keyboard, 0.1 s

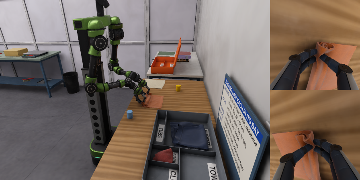R 28 815 1462, 27 96 -6, -92 27 29, 1, tips 0 -15 145, 12 3 146, -12 3 146. L 74 817 1638, 27 96 -6, 95 -27 -14, 5, tips 0 20 145, 12 -2 146, -12 -2 146. Base. Camera 849, -2 42 91, 100 5 0

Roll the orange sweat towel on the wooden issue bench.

R> a7 r3 w1 i1 j2 x1 L> a7 r3 w1 j2 x5
